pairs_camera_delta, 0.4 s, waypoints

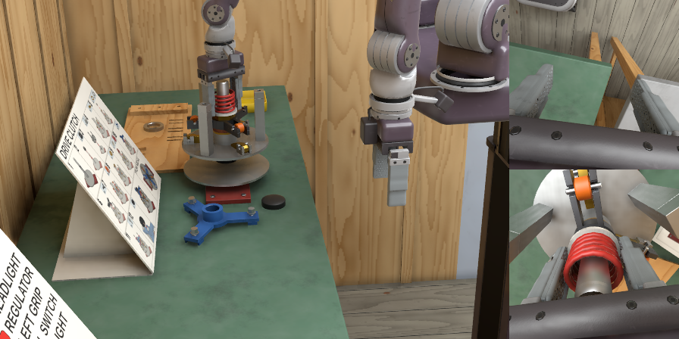R -71 -142 1917, 4 91 42, -84 26 -48, 59. L 217 23 1374, 3 91 42, 9 42 -91, 94. Base. Camera 856, -3 -91 -42

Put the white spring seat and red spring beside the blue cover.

R: position x=-2 y=-52 z=-24 grip=-10 | L: position x=+0 y=+0 z=+0 rotation rx=+0.0 ry=+0.0 rz=+0.1
